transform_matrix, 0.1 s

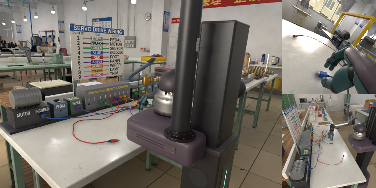R 336 -172 48, 7 52 -85, 41 76 50, 25, tips 15 27 124, 23 67 126, 6 67 125, -10 40 66, -22 39 59. Base. Camera -305 611 403, 63 -74 -25, -75 -66 4
matrix: -0.909 0.412 0.067 0.336 0.384 0.765 0.517 -0.172 0.162 0.496 -0.853 0.048; gripper: 0.025; thumb: 0.015 0.027 0.124; index: 0.023 0.067 0.126; middle: 0.006 0.067 0.125; ring: -0.010 0.040 0.066; little: -0.022 0.039 0.059
base: 0.000 0.000 0.000

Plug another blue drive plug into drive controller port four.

matrix: -0.880 0.473 -0.043 0.346 0.442 0.848 0.292 -0.177 0.175 0.238 -0.955 0.051; index: 0.023 0.066 0.126; middle: 0.006 0.067 0.124
